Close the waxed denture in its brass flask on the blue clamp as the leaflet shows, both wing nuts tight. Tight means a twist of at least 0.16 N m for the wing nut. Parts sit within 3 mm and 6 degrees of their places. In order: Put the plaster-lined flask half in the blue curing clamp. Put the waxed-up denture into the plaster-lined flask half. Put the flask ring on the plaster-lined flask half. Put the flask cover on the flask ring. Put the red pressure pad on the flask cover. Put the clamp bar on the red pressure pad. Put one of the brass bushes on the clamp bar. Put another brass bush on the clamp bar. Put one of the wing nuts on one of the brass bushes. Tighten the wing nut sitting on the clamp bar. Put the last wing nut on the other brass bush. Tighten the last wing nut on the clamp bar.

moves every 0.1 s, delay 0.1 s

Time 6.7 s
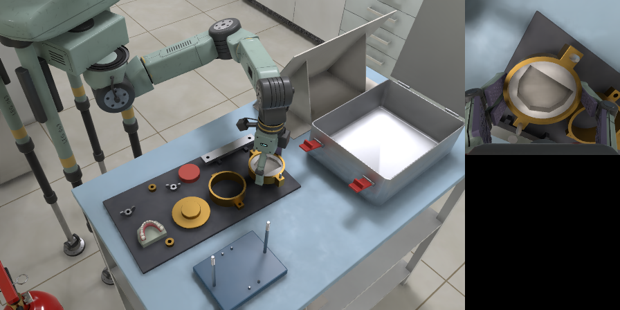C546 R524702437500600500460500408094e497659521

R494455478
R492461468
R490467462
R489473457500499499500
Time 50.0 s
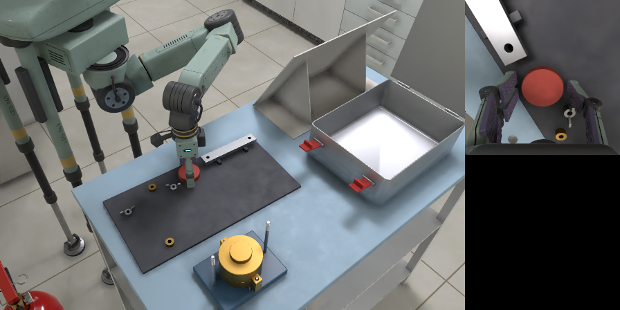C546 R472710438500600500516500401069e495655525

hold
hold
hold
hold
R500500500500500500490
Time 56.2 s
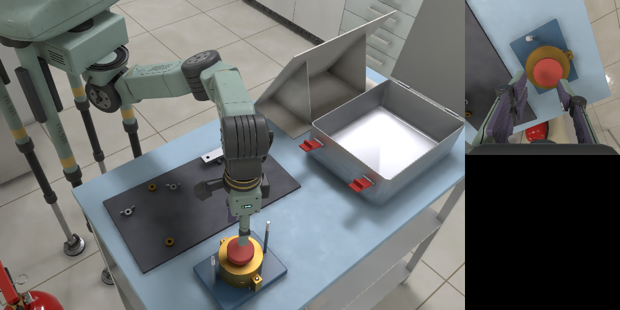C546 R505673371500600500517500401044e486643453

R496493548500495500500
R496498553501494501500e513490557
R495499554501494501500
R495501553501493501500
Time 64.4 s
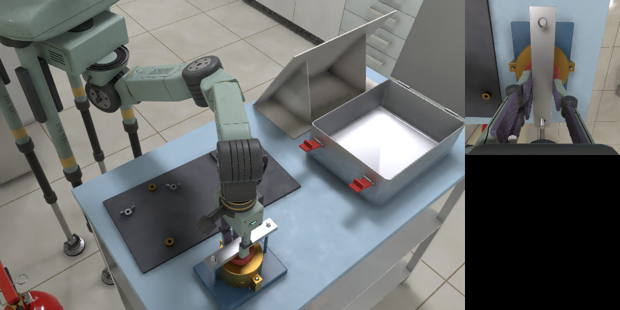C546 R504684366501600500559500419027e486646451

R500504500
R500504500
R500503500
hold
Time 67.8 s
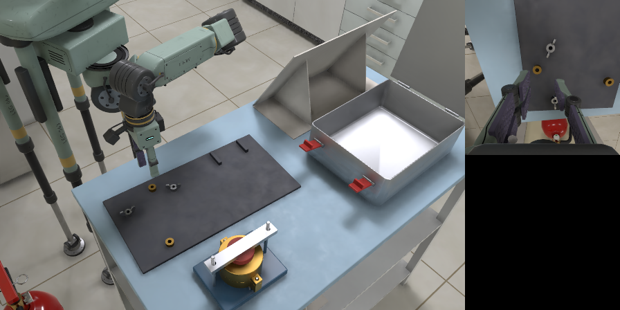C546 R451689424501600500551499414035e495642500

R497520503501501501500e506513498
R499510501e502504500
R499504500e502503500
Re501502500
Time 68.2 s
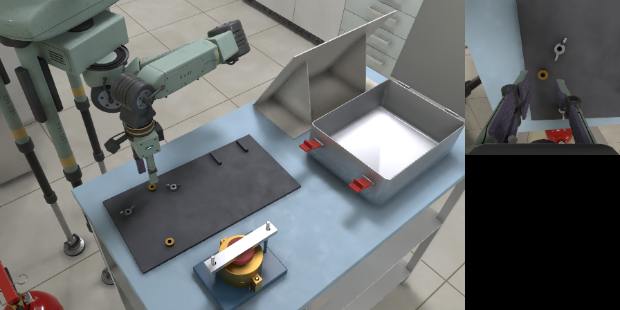C546 R449697426500600500551500414035e499649500

hold
hold
hold
R500509500500502500500
R500519500500504500500
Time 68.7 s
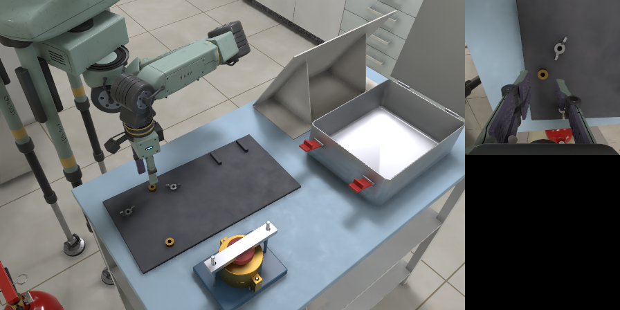C546 R449697425500600500551500414035e499649499

R500524500499504500500
R500523500499503500500
R500519500
R500513500
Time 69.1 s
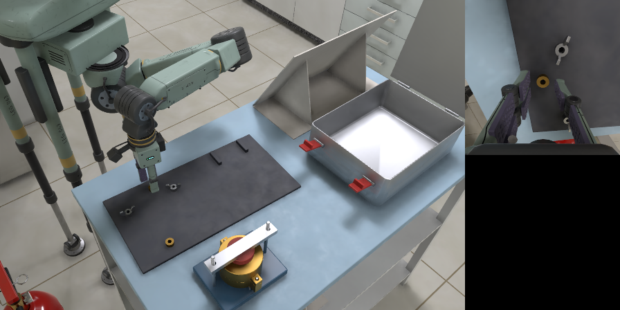C546 R449706425500600500546500411035e500654499

R500506500
hold
R500501500500500500477
hold
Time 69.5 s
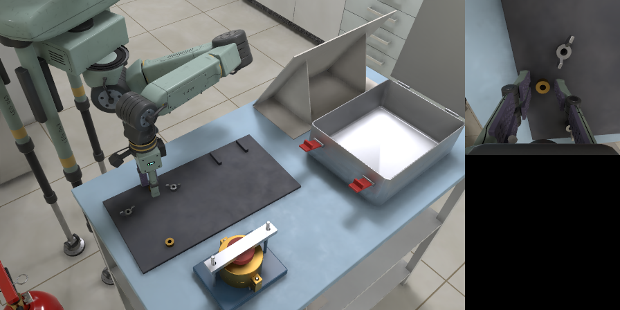C546 R449709425500600500546500411035e501656499

hold
hold
hold
hold
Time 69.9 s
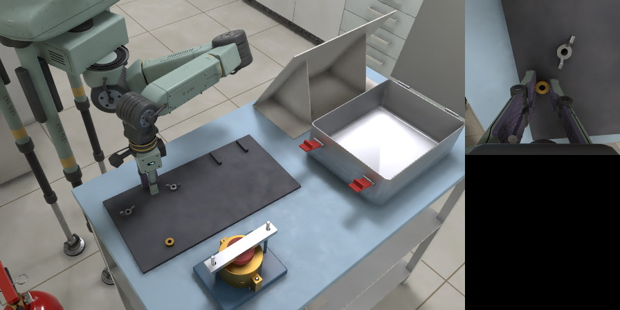C546 R449709425500600500545500411018e501656499

hold
R500500500500500500493
hold
R500500500500500500504
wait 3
R500490500
R501479499
R502466498
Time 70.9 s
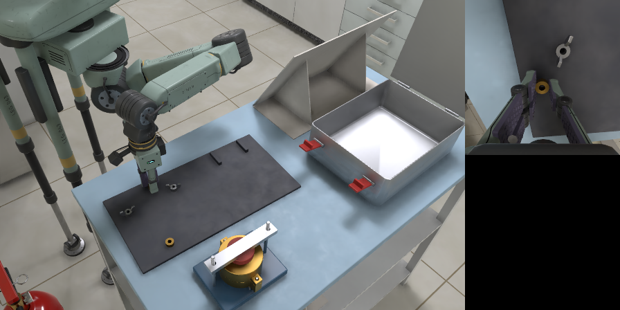C546 R449706425500600500546500411017e501655499

R503459495
R507456488
R511458481
R516463473
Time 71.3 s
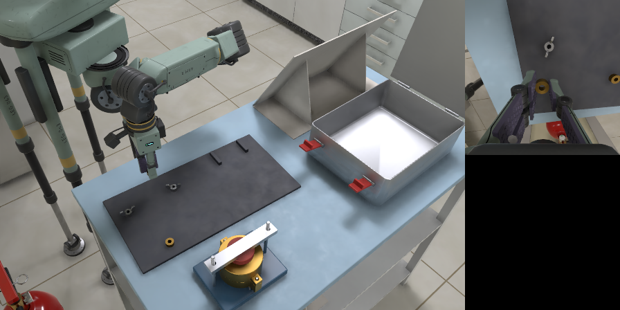C546 R452688422500600500546500411017e498648498

R520469467
R523476463
R525481460
R526486458
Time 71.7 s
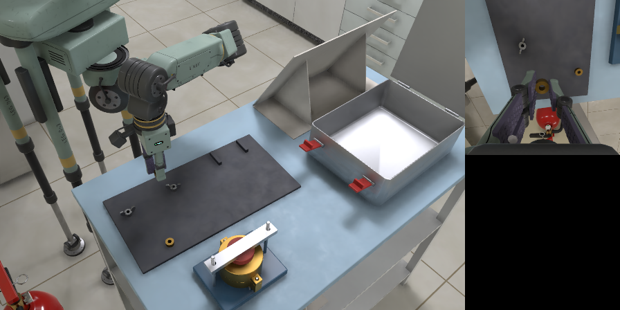C546 R461675407499600500545501411017e496643487

R526489458
R527492457
R527495456
R527497457
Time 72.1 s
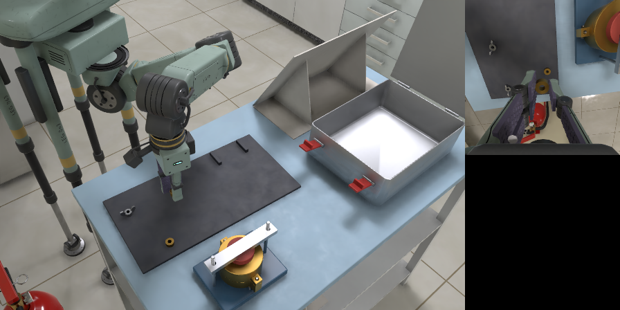C546 R472671389499600501545501411017e492641472

R528498456
R527500457
R526501458
R523504462
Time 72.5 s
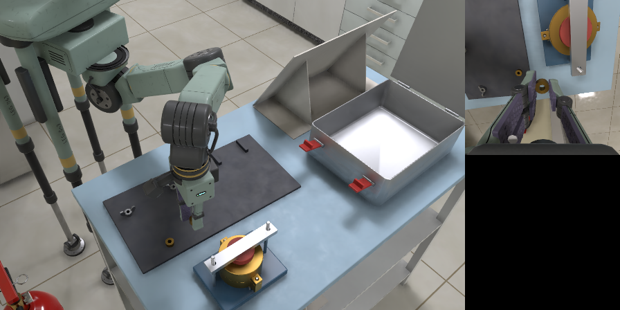C546 R484670370499600501545501411017e486642455

R520506468
R515509478
R509510486
R504507493
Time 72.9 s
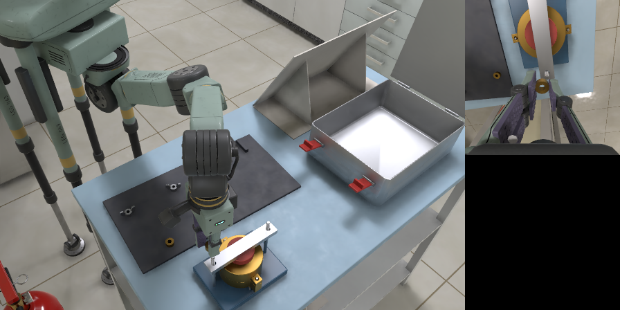C546 R491672358499600500546500411017e478645441

hold
hold
hold
R501501500
R501503500
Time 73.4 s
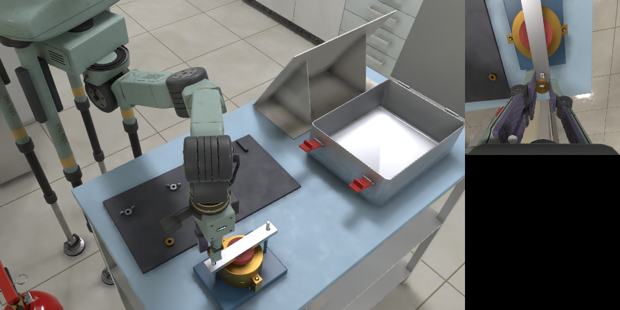C546 R492674357500600500545500411017e477646440

R500505500
R500506500
R500505500
R500505500
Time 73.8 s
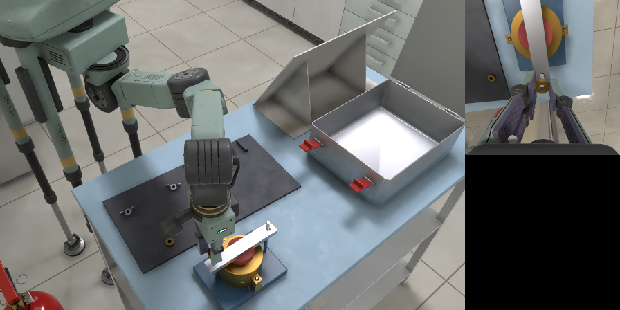C546 R492675357500600500546500411017e478646440

R500505500
R500505500
R500505500
R500505499
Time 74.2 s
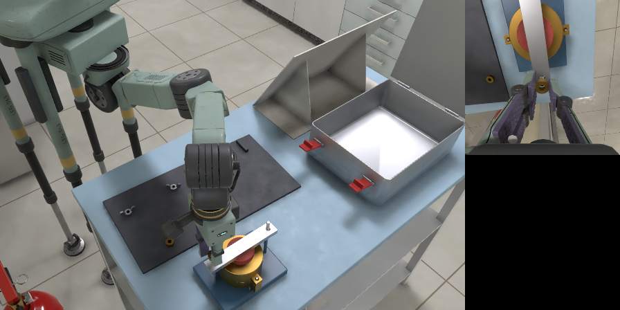C546 R492678357500600500546500411017e479647441

R500505499
R500505500
R500505500
R500505500
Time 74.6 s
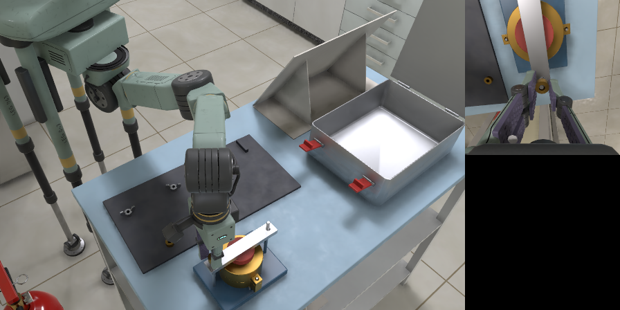C546 R492680357500600500545500411017e480648441

R500505500
R500505500
R500505500
R500505500
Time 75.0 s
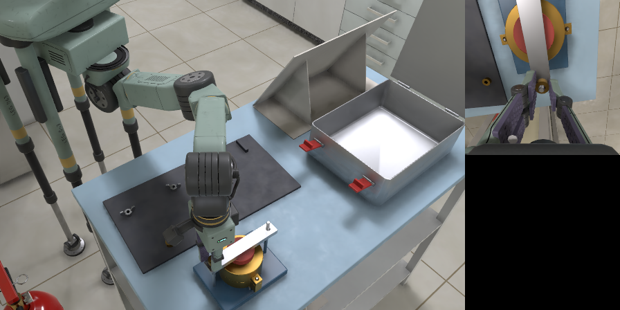C546 R492682357500600500545500411017e481649442

R500504500
R500502500
hold
hold
R500501500500500500512
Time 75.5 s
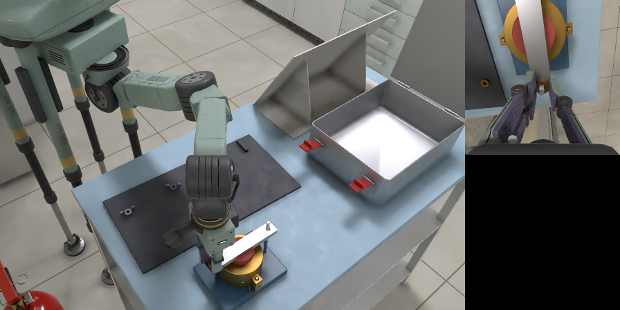C546 R492683357500600500545500411017e482650442

hold
hold
hold
hold
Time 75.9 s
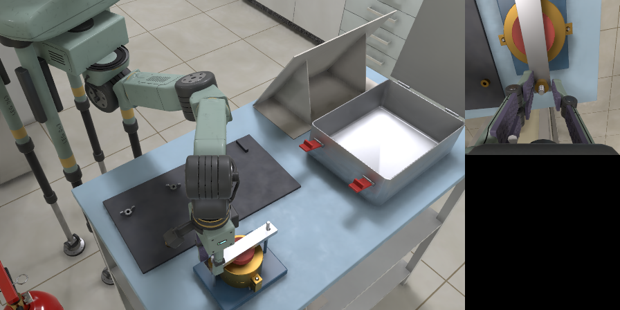C546 R492683357500600500545500411029e482650442

hold
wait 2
R500491500500500500506
R499481501
R495475505
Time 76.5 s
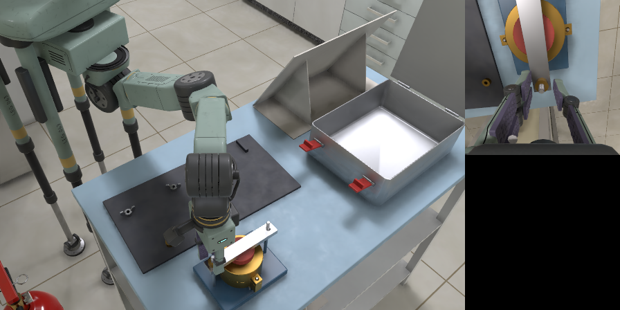C546 R492681357500600500545500411034e481649442

R490475510
R482480519500501500500
R475487526500503500500
R470495532500503500500
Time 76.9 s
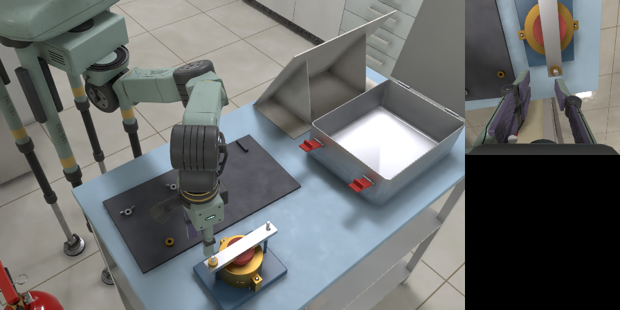C546 R486672363501600500544499410036e481644445

R467503534500503501500
R468513533501503501500
R471522529501504501500
R477531523501504501500
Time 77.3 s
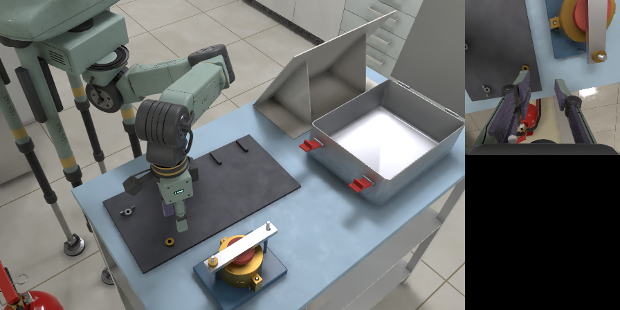C546 R472674377501600499540499408036e488643459

R482537518501503501500
R488539511501502502500
R494535506500502501500
R497528503
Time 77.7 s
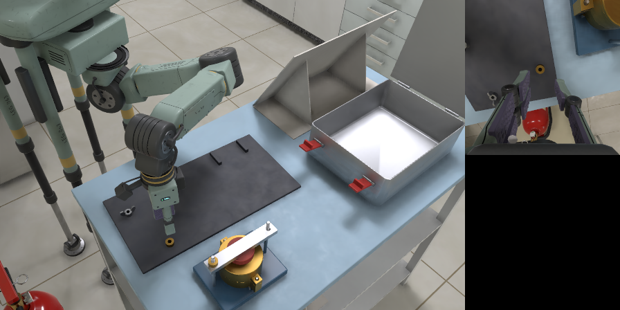C546 R465690384501600500536499407036e494649466

R499518501500501501500
R500509500
R500503500
hold
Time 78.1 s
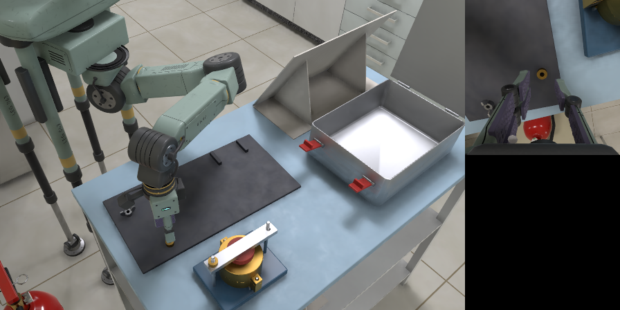C546 R465697384500600499534500406036e496653467

hold
R500509500501498500500
R500519500501497500500
R500524500500498500500
R500524501500498500500
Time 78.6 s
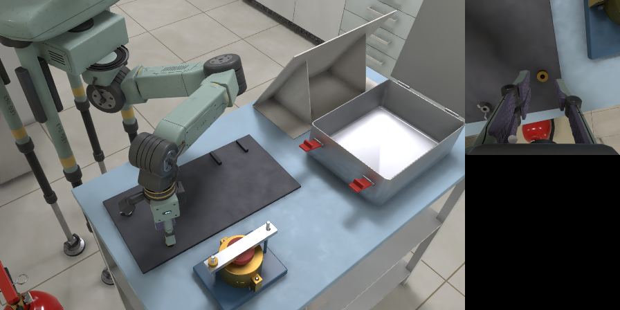C546 R465701384500600500537500407036e497655467

R500519501
R500513500
hold
hold
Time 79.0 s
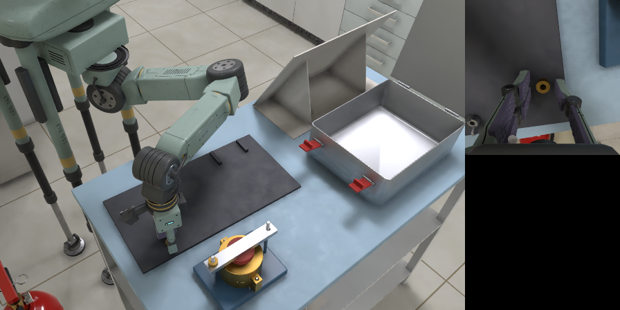C546 R465709384500600500538500408036e498658467

R500502500500500500476
hold
hold
hold
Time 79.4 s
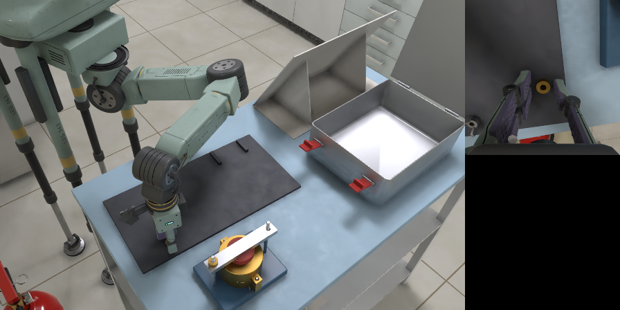C546 R465709384500600500538500408030e498659468

hold
hold
hold
R500501500500500500493
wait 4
R500490500
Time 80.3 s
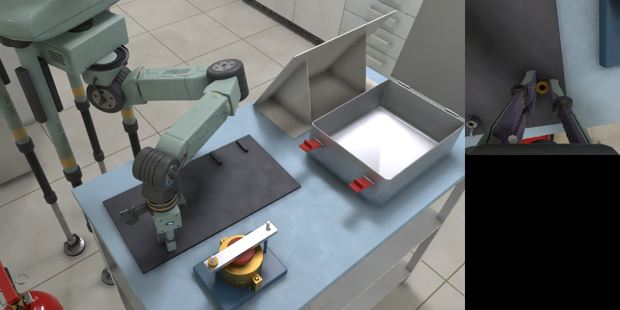C546 R465709384500600500538500408018e498659468

R500478500
R501464500
R503455500
R507450499
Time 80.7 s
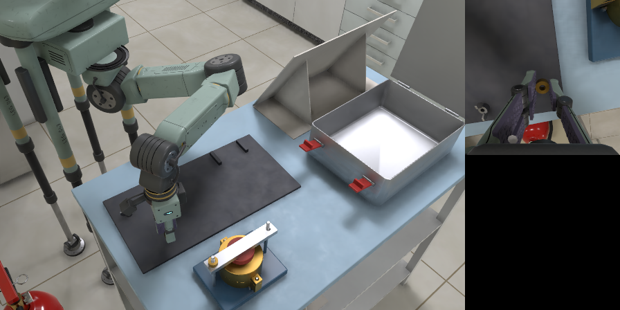C546 R465698384500600500538500408018e497655468

R513451498
R522456497
R530462496
R539470495
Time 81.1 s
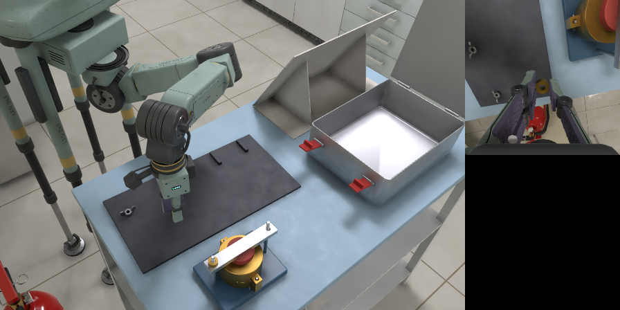C546 R473677383500600500538500408018e493646467

R546480494
R550491494
R552498494
R554501493
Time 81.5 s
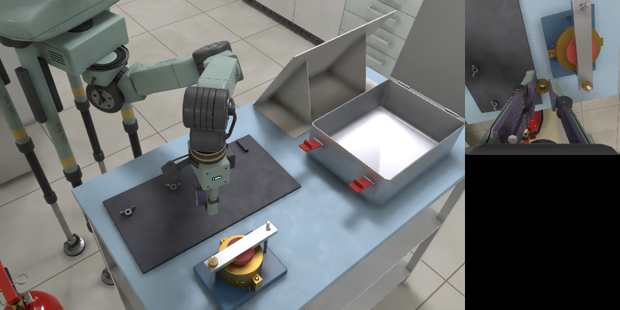C546 R493670381499600500538501408018e491643464

R551502494
R547504495
R540506495
R528509496
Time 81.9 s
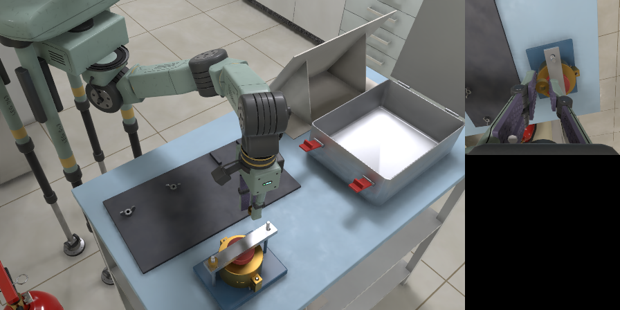C546 R513670378499600500538501408018e489645458

R518511497
R509508499
hold
R500500500
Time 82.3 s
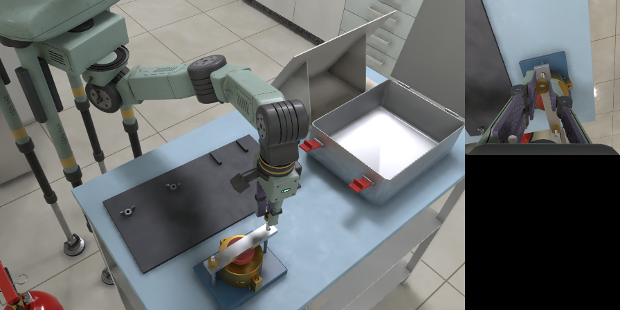C546 R520674377500600500538500408018e488647455

hold
hold
R500502500
R500505500
R500506500
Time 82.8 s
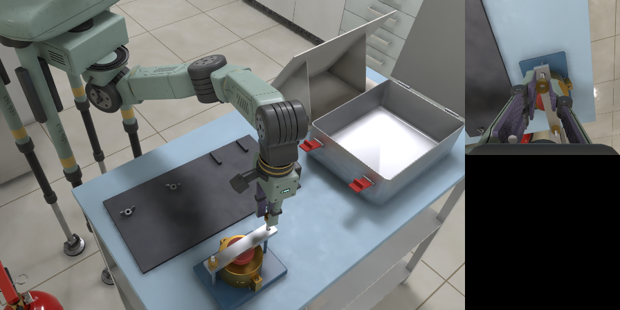C546 R520674377500600500538500408018e488647455

R500506500
R499505500
R500505500
R500506500
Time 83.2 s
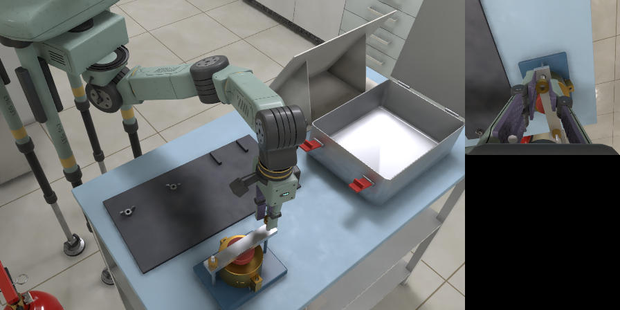C546 R520677377500600500538500408018e490648456

R500506500
R500506500
R500506500
R500505500
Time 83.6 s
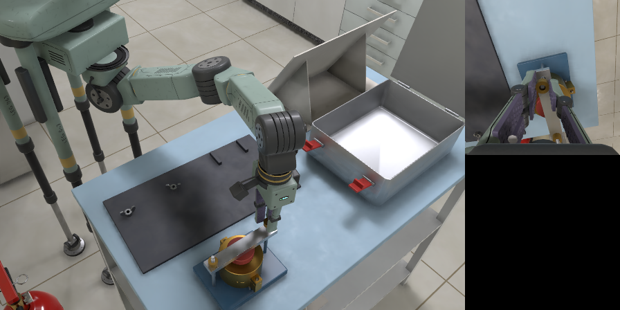C546 R520680377500600500538500408018e491650457

R500505500
R500505500
R500506500
R500506500
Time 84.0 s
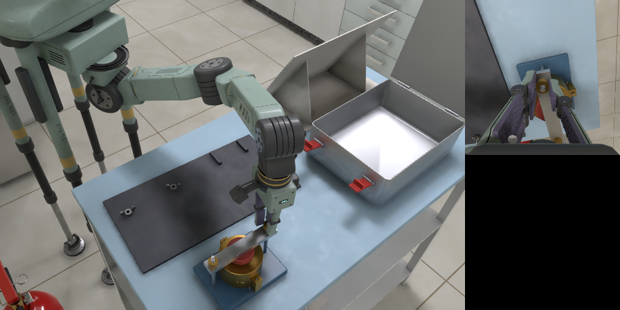C546 R520682377500600500538500408018e491651458

R500505500
R500503500
hold
hold
R500501500500500500512
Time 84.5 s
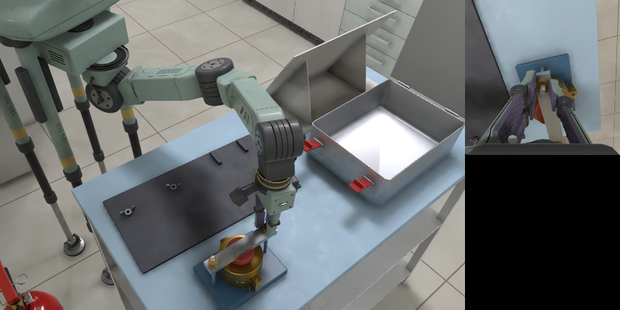C546 R520683377500600500538500408018e492652458

hold
hold
hold
hold
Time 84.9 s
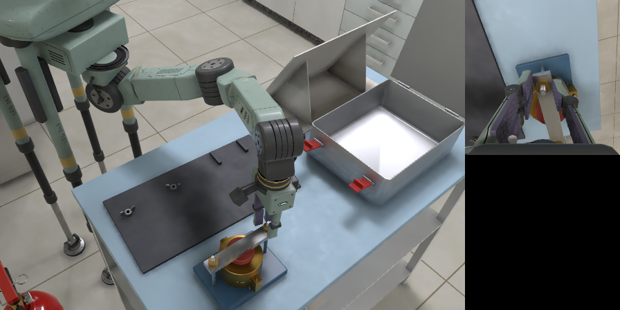C546 R520683378500600500538500408029e492652458

hold
hold
hold
R500490500500500500504
R499479501
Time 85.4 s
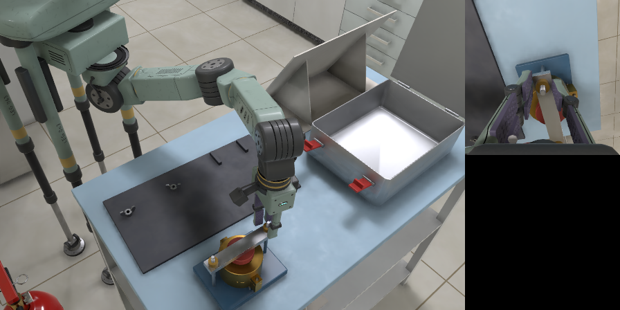C546 R520683377500600500538500408029e492652458

R493474505500501499500
R486474511
R477481520500502500500
R468488528501503501500
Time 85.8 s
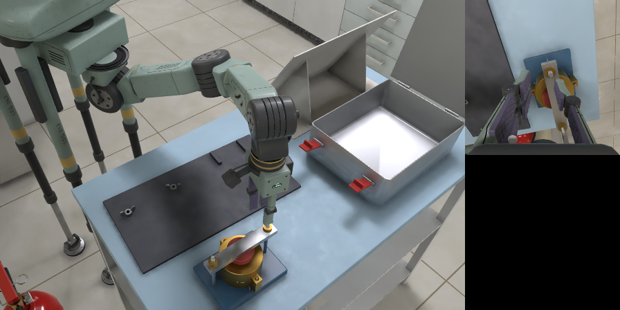C546 R515672381501600500537499407034e490647460

R463495532501504501500
R459500534500505501500
R458503536500505501500
R460505535501505501500
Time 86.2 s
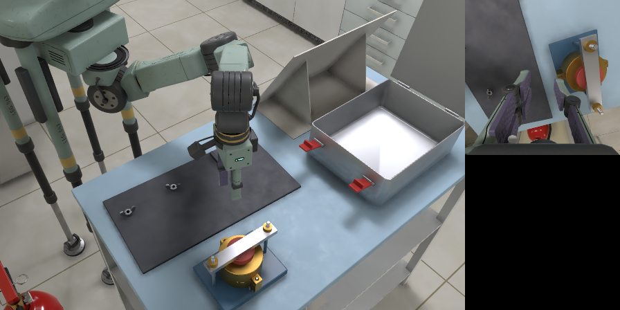C546 R499671395501600499531499405034e495644477

R459507534501506501500
R460509533501506502500
R461513533501505502500
R462518532501505501500
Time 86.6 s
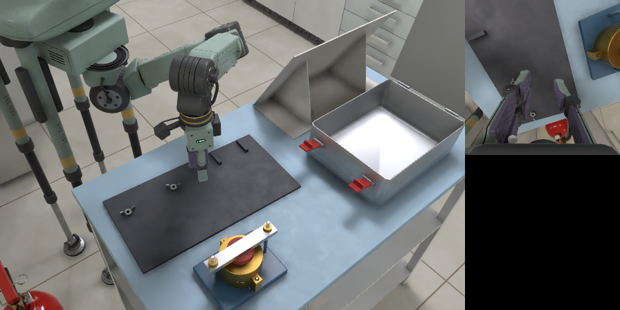C546 R481674410501600500523499403034e497646491

R463524530501505501500
R468530527501505502500
R476534520500504502500
R485533513500503501500
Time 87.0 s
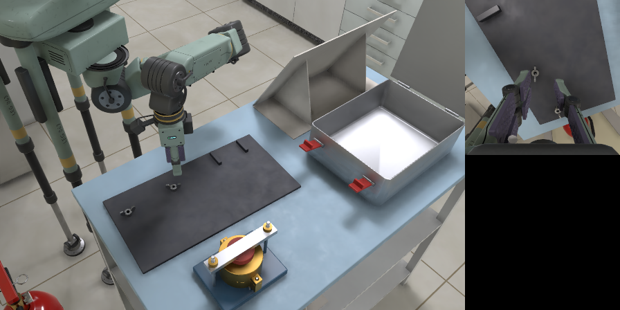C546 R466685423501600500516500401034e499650502

R491529507501502501500
R496521503
R499510501
hold
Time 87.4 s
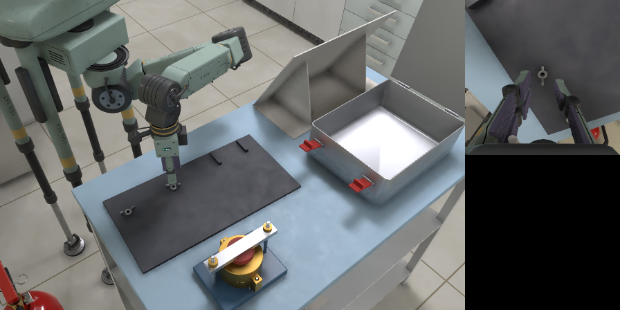C546 R463696425500600500514500401034e501656504

R500501500
hold
R500500500
hold
R500505500
